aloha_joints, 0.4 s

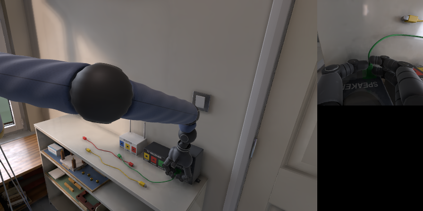R joints 96 71 -118 84 -62 14 5, 707 -669 32, 5 19 -98, -17 97 18, 3, tips 0 -16 159, 15 6 159, -15 14 160. Torso joints 741. Camera 111 -1080 652, 69 64 -34, 69 -72 6
[1.672, 1.237, -2.064, 1.471, -1.075, 0.237, 0.087, 0.02, 0.000, -0.016, 0.159, 0.015, 0.006, 0.159, -0.015, 0.014, 0.160, 0.741]

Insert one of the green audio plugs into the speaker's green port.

[1.673, 1.238, -2.063, 1.471, -1.075, 0.237, 0.086, 0.12, 0.000, -0.021, 0.159, 0.015, 0.020, 0.160, -0.015, 0.019, 0.160, 0.741]
